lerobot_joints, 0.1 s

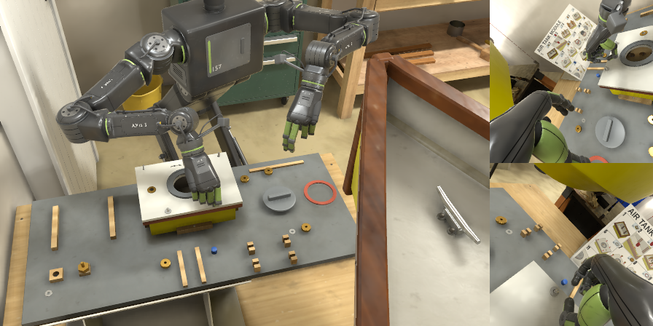R joints 64 70 -59 122 55 -79 57, 469 -303 140, 0 0 -100, 99 -12 0, 11, tips 17 29 107, 18 65 108, 6 44 74, -10 40 66, -22 39 60. L joints 101 22 -84 92 91 -63 15, 492 -45 251, 1 0 -100, -53 85 0, 78, tips 15 0 125, 24 -93 126, 7 -93 125, -10 -40 66, -21 -39 60. Torso joints 377. Base. Camera 1205 -706 1095, -58 41 -70, 57 82 1
{"right_j1.pos": 64.0, "right_j2.pos": 69.7, "right_j3.pos": -59.4, "right_j4.pos": 122.0, "right_j5.pos": 54.6, "right_j6.pos": -78.9, "right_j7.pos": 56.8, "right_grip.pos": 11, "right_thumb_x.pos": 17.3, "right_thumb_y.pos": 28.8, "right_thumb_z.pos": 106.5, "right_index_x.pos": 17.5, "right_index_y.pos": 65.3, "right_index_z.pos": 108.1, "right_middle_x.pos": 6.1, "right_middle_y.pos": 43.5, "right_middle_z.pos": 74.0, "right_ring_x.pos": -9.6, "right_ring_y.pos": 40.5, "right_ring_z.pos": 66.4, "right_little_x.pos": -21.7, "right_little_y.pos": 38.7, "right_little_z.pos": 59.7, "left_j1.pos": 101.1, "left_j2.pos": 22.1, "left_j3.pos": -84.2, "left_j4.pos": 92.2, "left_j5.pos": 91.4, "left_j6.pos": -63.3, "left_j7.pos": 14.7, "left_grip.pos": 81, "left_thumb_x.pos": 15.1, "left_thumb_y.pos": -0.3, "left_thumb_z.pos": 124.5, "left_index_x.pos": 24.0, "left_index_y.pos": -92.9, "left_index_z.pos": 125.7, "left_middle_x.pos": 6.7, "left_middle_y.pos": -93.2, "left_middle_z.pos": 125.2, "left_ring_x.pos": -9.6, "left_ring_y.pos": -39.8, "left_ring_z.pos": 65.9, "left_little_x.pos": -21.5, "left_little_y.pos": -38.9, "left_little_z.pos": 59.6, "t1.pos": 377.0, "forward.pos": 0.0, "left.pos": 0.0, "turn_left.pos": 0.0}

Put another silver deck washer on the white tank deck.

{"right_j1.pos": 61.9, "right_j2.pos": 75.7, "right_j3.pos": -58.0, "right_j4.pos": 121.3, "right_j5.pos": 54.2, "right_j6.pos": -78.1, "right_j7.pos": 60.9, "right_grip.pos": 11, "right_thumb_x.pos": 17.2, "right_thumb_y.pos": 28.9, "right_thumb_z.pos": 106.5, "right_index_x.pos": 17.5, "right_index_y.pos": 65.1, "right_index_z.pos": 108.0, "right_middle_x.pos": 6.0, "right_middle_y.pos": 43.8, "right_middle_z.pos": 73.7, "right_ring_x.pos": -9.6, "right_ring_y.pos": 40.6, "right_ring_z.pos": 66.4, "right_little_x.pos": -21.6, "right_little_y.pos": 38.7, "right_little_z.pos": 59.7, "left_j1.pos": 101.1, "left_j2.pos": 22.1, "left_j3.pos": -84.2, "left_j4.pos": 92.2, "left_j5.pos": 91.4, "left_j6.pos": -63.3, "left_j7.pos": 14.7, "left_grip.pos": 81, "left_thumb_x.pos": 15.1, "left_thumb_y.pos": -0.3, "left_thumb_z.pos": 124.5, "left_index_x.pos": 24.0, "left_index_y.pos": -92.9, "left_index_z.pos": 125.6, "left_middle_x.pos": 6.7, "left_middle_y.pos": -92.9, "left_middle_z.pos": 125.3, "left_ring_x.pos": -9.7, "left_ring_y.pos": -39.8, "left_ring_z.pos": 65.9, "left_little_x.pos": -21.1, "left_little_y.pos": -39.3, "left_little_z.pos": 59.2, "t1.pos": 377.0, "forward.pos": 0.0, "left.pos": 0.0, "turn_left.pos": 0.0}
